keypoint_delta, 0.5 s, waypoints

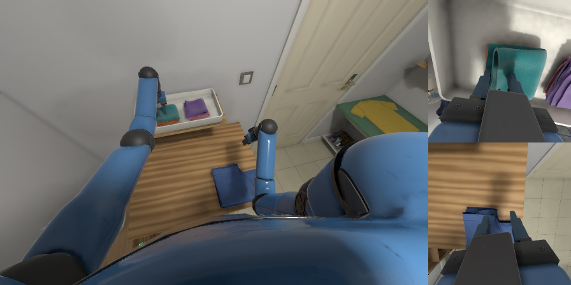R 198 687 459, -14 94 31, 91 0 42, 45. L -302 576 583, -11 99 5, 96 9 25, 41. Base. Camera 1749, 0 84 55, 100 0 0

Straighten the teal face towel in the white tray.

R500501500 L508505501487500497497496499 B500500500
